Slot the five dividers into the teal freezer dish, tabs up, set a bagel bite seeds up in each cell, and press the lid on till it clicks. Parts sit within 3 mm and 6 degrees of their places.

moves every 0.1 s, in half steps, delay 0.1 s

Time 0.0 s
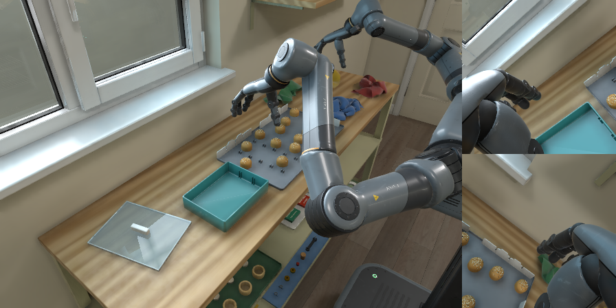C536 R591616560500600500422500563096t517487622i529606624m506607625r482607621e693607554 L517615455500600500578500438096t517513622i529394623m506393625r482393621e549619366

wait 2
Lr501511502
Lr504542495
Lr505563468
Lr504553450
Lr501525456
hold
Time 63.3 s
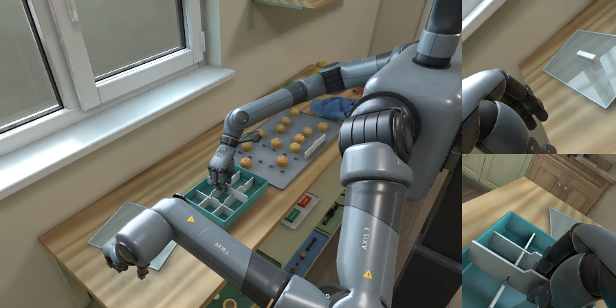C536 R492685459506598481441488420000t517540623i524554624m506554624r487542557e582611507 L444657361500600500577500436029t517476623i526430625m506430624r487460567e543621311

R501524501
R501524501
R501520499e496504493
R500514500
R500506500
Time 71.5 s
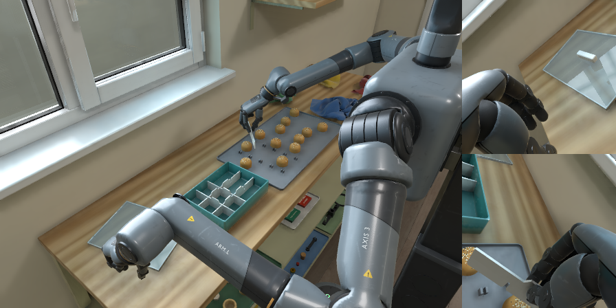C536 R510669524496600499402496479000t517539623i524553625m506554624r486542557e618594529 L444657361500600500577500436029t517476623i526430625m506430624r487460567e544621311

R457500406500462503500
R473498396500462503500
R490500391499462501500e465504492
R497500392499462501500
R500500392499462501500
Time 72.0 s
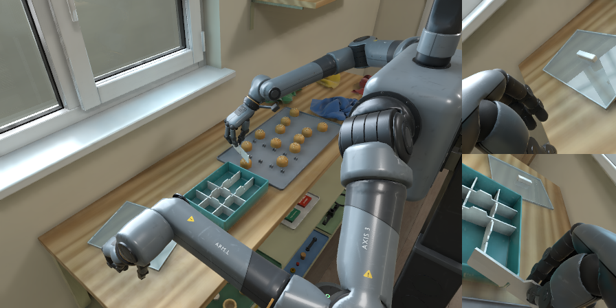C536 R502669500495600497414494449000t517539623i524553625m506554624r486542557e608596527 L444657361500600500577500436029t517476623i526430625m506430624r487460567e544621311

R501502397499464501500
R502506410499468501500
R502510426499474501500
R500518448499480501500
R501522466497484500500
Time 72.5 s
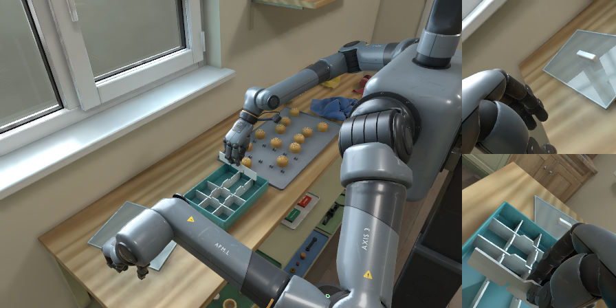C536 R502670474495600495434493425000t517539623i524553625m506554624r486542557e600599523 L444657361500600500577500436029t517476623i526430625m506430624r487460567e543621311

R500516483
R499504496500498500500
hold
hold
R501500501496500501500
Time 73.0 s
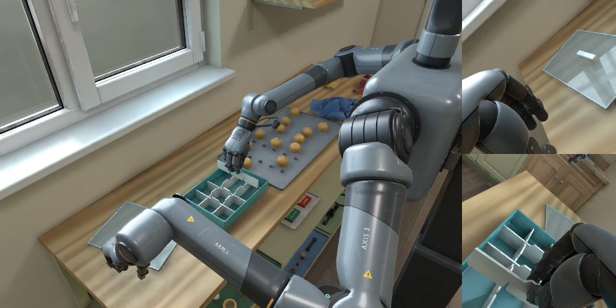C536 R502673470495600494440492421000t517539623i524553625m506554624r486542557e597602521 L444657361500600500577500436029t517476623i526430625m506430624r487460567e543621311

R501502504492502500500
R500506506
R499510501
R500514500
R500516500
